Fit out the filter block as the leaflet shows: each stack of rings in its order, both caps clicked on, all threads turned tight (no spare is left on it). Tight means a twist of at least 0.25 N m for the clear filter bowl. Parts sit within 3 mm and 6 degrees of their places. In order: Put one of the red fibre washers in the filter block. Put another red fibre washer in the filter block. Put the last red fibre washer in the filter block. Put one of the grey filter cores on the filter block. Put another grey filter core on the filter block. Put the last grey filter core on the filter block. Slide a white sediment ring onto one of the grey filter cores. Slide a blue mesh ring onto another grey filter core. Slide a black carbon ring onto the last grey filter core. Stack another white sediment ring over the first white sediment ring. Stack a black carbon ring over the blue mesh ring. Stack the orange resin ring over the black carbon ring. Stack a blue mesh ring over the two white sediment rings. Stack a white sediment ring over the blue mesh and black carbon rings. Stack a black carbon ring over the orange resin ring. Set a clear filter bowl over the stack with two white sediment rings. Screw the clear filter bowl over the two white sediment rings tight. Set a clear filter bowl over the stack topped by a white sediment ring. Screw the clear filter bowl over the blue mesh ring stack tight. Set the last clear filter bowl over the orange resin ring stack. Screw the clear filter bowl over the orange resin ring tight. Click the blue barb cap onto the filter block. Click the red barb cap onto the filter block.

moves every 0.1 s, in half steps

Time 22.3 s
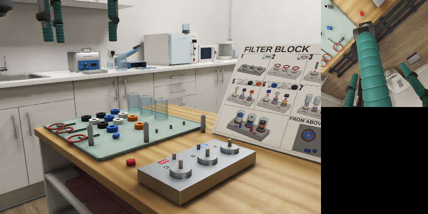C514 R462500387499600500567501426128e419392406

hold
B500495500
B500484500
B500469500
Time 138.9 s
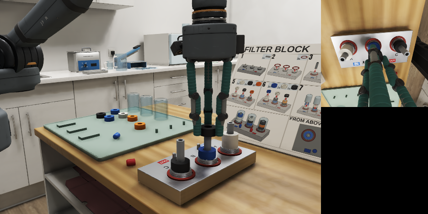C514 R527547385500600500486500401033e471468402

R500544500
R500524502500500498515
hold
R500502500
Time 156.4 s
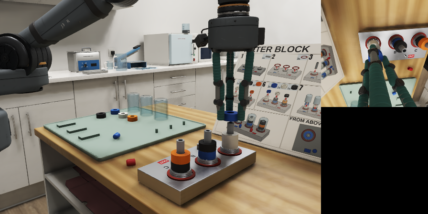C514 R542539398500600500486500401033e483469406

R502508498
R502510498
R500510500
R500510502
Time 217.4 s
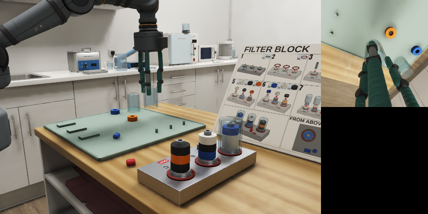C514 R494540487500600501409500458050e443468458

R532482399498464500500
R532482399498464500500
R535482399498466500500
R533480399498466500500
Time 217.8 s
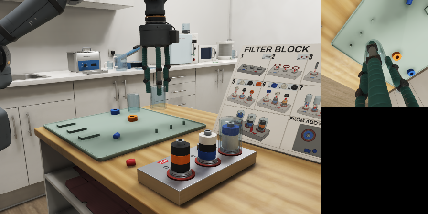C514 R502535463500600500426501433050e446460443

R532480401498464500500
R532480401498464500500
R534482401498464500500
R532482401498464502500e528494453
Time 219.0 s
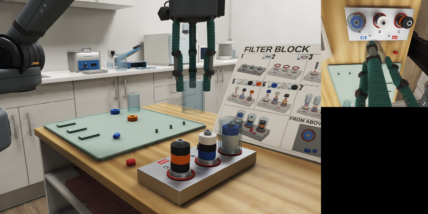C514 R522523400500600500496500400050e464454412

R530492407500466500500
R525502418500470500500
R517520446500478498500e520518470
R508532475500488498500
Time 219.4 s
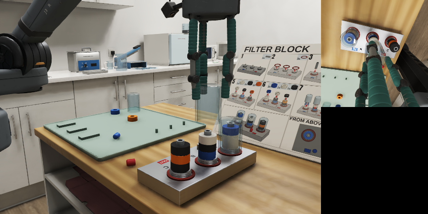C514 R527525385500600501515501401050e470456401

R502522496
R500508502498498500500
hold
R500500500500500500500
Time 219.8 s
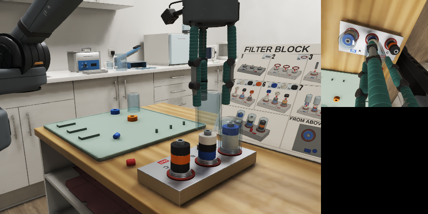C514 R527527385500600500517500401050e471457401

R500500500
R498510500
R498522500
R498536500
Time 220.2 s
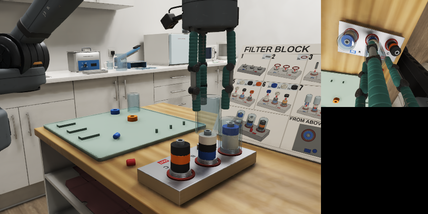C514 R527531385500600500517500401050e470458401

R500546500
R500548500
R500544500
R500530500
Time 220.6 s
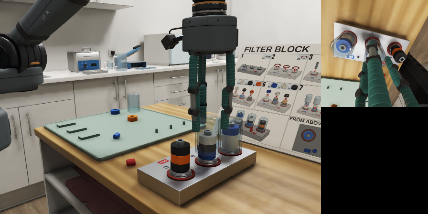C514 R527541385500600500517500401050e471461402

R500518500
R500510500
R500508500
R500506498
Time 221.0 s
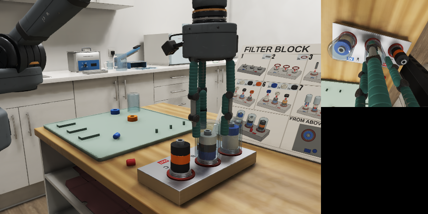C514 R527543385500600500517500401051e471462402

hold
hold
R500504500500522500500
R498504500500564500500
R498504500500592500500
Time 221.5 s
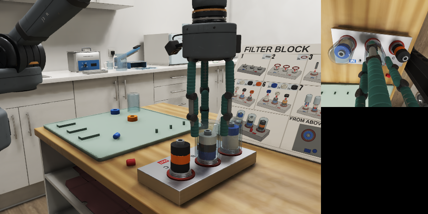C514 R527543385500600500495500400051e471463402

R498504500500600500500
R498504500502600498500
R498502500502600498500
R500502500500602500500
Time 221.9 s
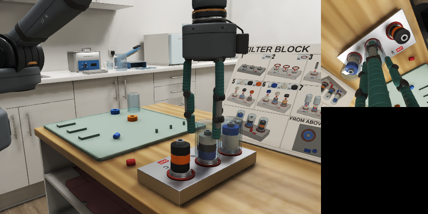C514 R527543385500600500428500430051e471465402

R500502500500602500500
R498504498502600498500
R498504498502600498500
R498502498500600500500
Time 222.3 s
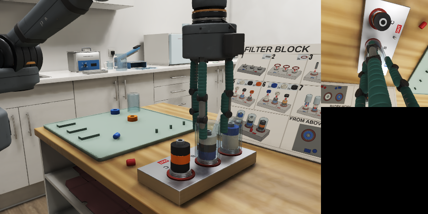C514 R527543385500600500400500499050e471467402

R498504498500600500500
R498504498502600500500
R498504498502600500500
R498502498502600500500
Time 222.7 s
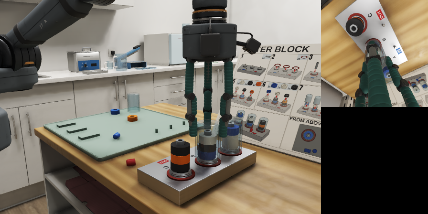C514 R527543385500600500427500568050e471469402

R498502498502600500500
R498504498502602498500
R498504498502600498500
R498504498502600500500
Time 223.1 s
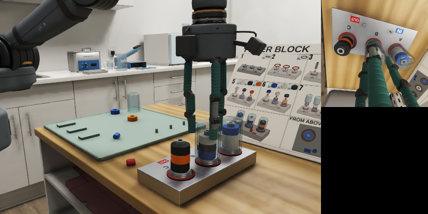C514 R527543385500600500494500600051e471471402

R498502500502600500500
R498502500500578500500
R498502500500538500500
hold
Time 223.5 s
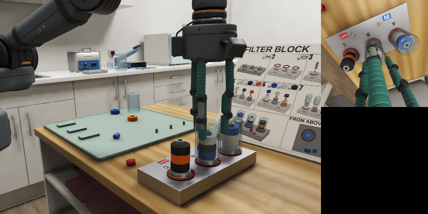C514 R527543385500600500546500589050e471473402

hold
R500500500
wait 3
R498500500500496500512
R498502500500486500500
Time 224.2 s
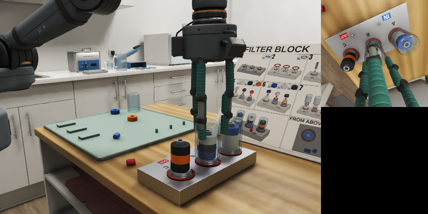C514 R527543385500600500546500589052e471473402

R498502500500450500500
R500500500500414500500
R500500498500398500500
R500500500500396500500
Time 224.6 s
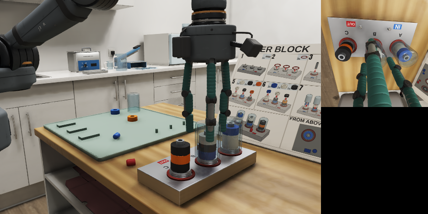C514 R527544384500600500493500600063e471471402

R500500500498396500500
R500500500498396500500
R500500500500396500500e502492498
R500500500500396500500
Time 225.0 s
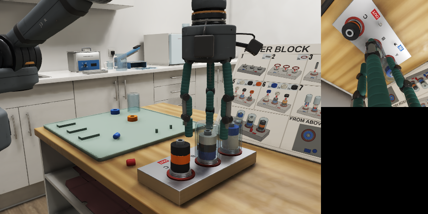C514 R527544384500600500424500564063e471468402

R500500502500396500500
R500500500500396500500
R500500498500394500500
R500498498500394500500
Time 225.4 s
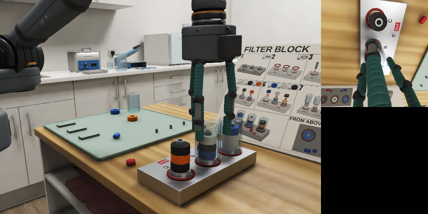C514 R527544384500600500401500490063e471464402

R500500502498396500500
R500500500498396500500e502492500
R500500500500396500500
R500500500500396500500
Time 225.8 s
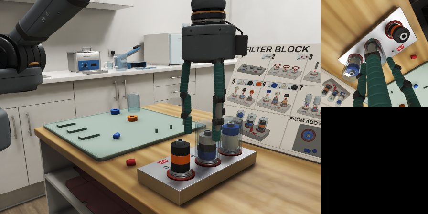C514 R527544385500600500438500422063e471462402

R500500500500396500500
R500500500500396502500
R502500500498396500500
R502500500498396500500e502494500
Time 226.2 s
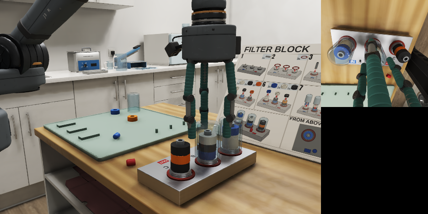C514 R527544385500600500512500401063e471459401

R498500500500396500500
R500500500500396500500
R500500498498396500500
R500500500498396502500
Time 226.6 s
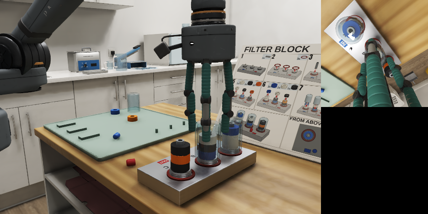C514 R527544384501600500579499439063e471457401

R500500500500396502500e504496496
R500500500500396500500
R500500500500396500500
R500500500498402500482
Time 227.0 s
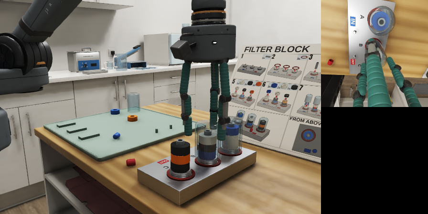C514 R527544385500600500599500514063e472455400

R500500500500442500500
R500500500500492500500
R500500500500546500500
R500500500500588500500
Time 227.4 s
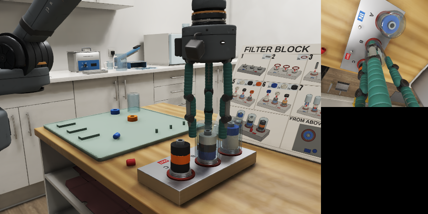C514 R527544385500600500597500525051e472455399

R500500500500604500500e499512506
R500500500502608500493
R500500500502608500504
R500500500502606500500
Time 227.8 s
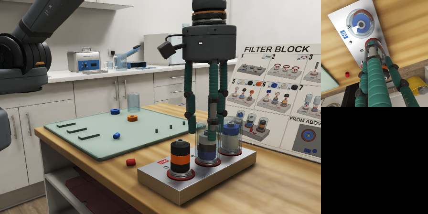C514 R527544385500600500585500448050e472457400

R500500500502608498500
R500500500502608498500e494516504
R500500500502606498500
R500500500502606498500
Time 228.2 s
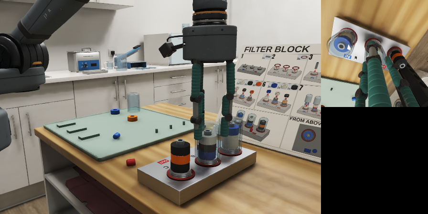C514 R527544385499600499521500402050e472460401

R500500498502608498500
R500500498502608498500
R500500498500606498500
R498500498500606498500
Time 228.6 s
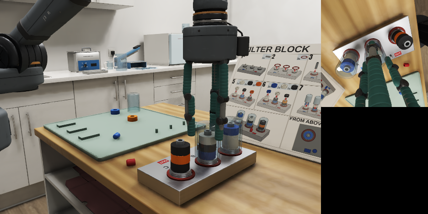C514 R527544385499600500443500418050e472462401

R498500498500608498500e492518505
R498500498500608498500
R498500498500606498500
R498500498500606498500
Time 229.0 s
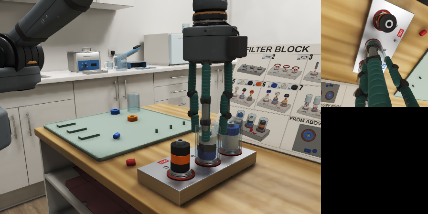C514 R527544385499600500401499485050e471465402

R498500498500606498500
R498500498500606498500
R498500498500608500500
R498500498500608500500
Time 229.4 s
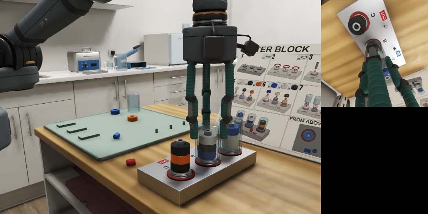C514 R527544385499600500421499562050e471467402

R498500500500606498500
R498500500500606498500e498518502
R498500500500608500500
R498500500500608500500
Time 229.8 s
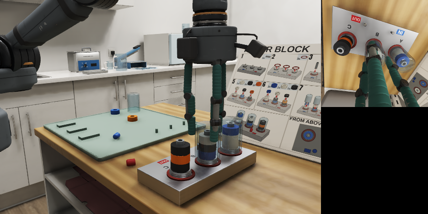C514 R527544385499600500491500600050e471471402

R498500500502606498500
R498500500502600498500
R498500500500562500500
R498500500500522500500
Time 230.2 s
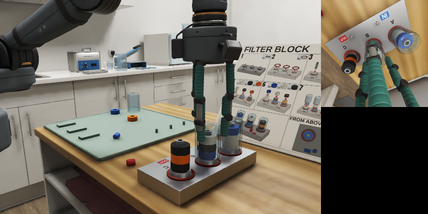C514 R527544385500600500555500584050e471473402

hold
hold
R498500500500496500512
R498500500500486500500
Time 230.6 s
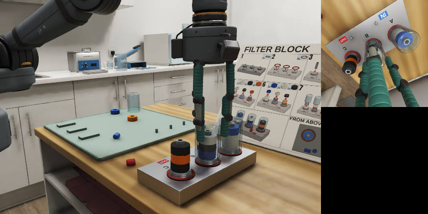C514 R527544385500600500556500583051e471473402

R498500500500448500500e500502500
R500500500500412500500
R500500500500396500500
R502500500500392500500
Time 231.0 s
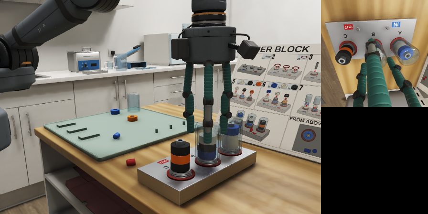C514 R527544385500600500503500600063e471472402

R500500500500392500500
R500500500500394500500
R500500500498394500500
R502498500498394498500
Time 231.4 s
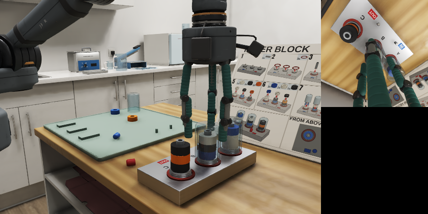C514 R527545384499600500429500570063e471468402

R500498502500394500500
R500500500500392500500e502494498
R500500498500392500500
R500500500500394500500
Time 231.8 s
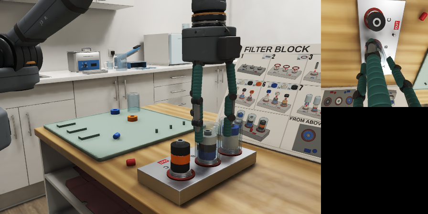C514 R527544384500600500400500496063e471465402

R500500500500394500500
R500500500498394500500
R500500500498394500500
R500500500500394502500
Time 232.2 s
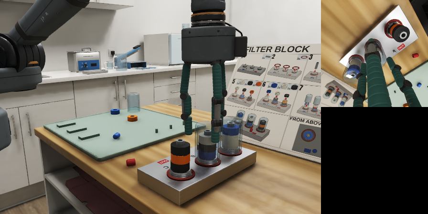C514 R527544385500600499434500425063e471462402

R500500500500394502500
R502500500500394500500e500494498
R500500500500392500500
R498500500498392500500
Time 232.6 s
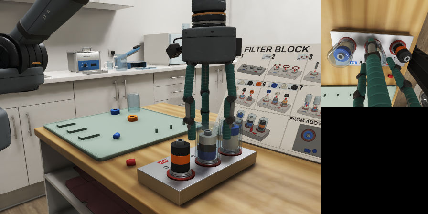C514 R527544385500600500509500400063e471460401

R500500500498394500500
R500500500500394500500
R500500500500394502500
R500500498498394502500
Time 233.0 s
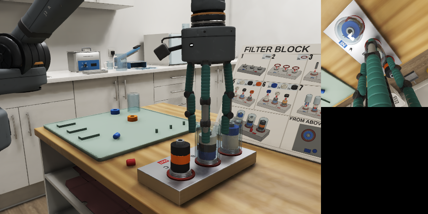C514 R527544385500600500579500438063e471457400

R500500500500392500500e504496496
R500498500500392500500
R500498500498394500500
R500500500498402500482
